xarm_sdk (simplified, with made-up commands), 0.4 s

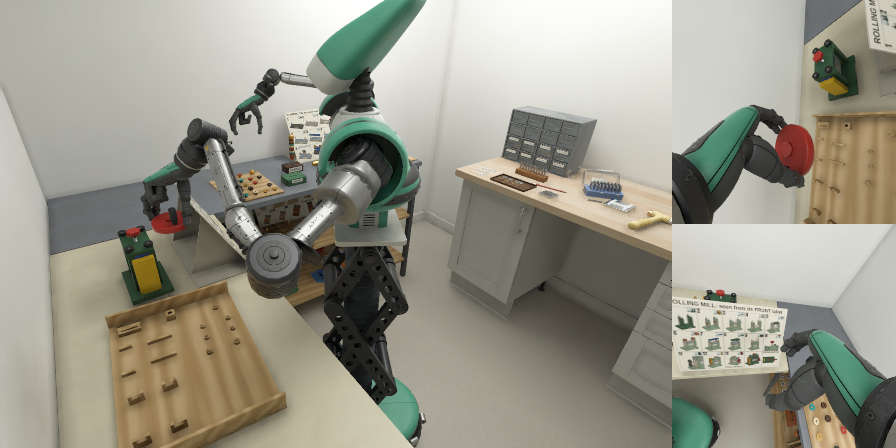R 371 -446 1241, -3 34 -94, 100 8 0, 72, tips 15 3 124, 24 91 126, 6 90 125, -10 41 66, -21 39 60. L 454 195 1216, 12 31 -94, -93 38 1, 76, tips 15 3 125, 23 -89 126, 6 -88 125, -10 -43 56, -22 -42 51. Base. Camera 112 988 1631, -5 -87 -48, -100 5 2
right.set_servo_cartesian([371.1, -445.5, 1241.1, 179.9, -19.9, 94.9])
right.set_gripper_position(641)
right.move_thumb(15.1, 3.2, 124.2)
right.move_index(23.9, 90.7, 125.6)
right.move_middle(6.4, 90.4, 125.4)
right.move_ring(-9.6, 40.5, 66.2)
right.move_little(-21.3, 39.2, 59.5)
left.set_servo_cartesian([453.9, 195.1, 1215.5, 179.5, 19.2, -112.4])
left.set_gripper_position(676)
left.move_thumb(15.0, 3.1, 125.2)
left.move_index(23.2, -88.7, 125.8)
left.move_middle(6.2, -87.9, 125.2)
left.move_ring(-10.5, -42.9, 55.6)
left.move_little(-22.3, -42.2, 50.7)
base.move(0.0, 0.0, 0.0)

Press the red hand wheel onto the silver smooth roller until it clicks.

right.set_servo_cartesian([370.2, -444.5, 1241.8, 179.9, -19.8, 94.9])
right.set_gripper_position(644)
right.move_thumb(15.2, 2.8, 124.4)
right.move_index(23.9, 90.6, 125.6)
right.move_middle(6.7, 90.7, 125.4)
right.move_little(-21.0, 39.4, 59.1)
left.set_servo_cartesian([453.0, 196.1, 1216.1, 179.7, 19.2, -112.4])
left.set_gripper_position(545)
left.move_thumb(16.3, -34.5, 124.3)
left.move_index(22.1, -71.1, 124.9)
left.move_middle(5.7, -68.9, 121.3)
left.move_ring(-10.6, -43.0, 55.2)
left.move_little(-21.9, -42.2, 50.8)
base.move(6.6, -52.9, -12.0)
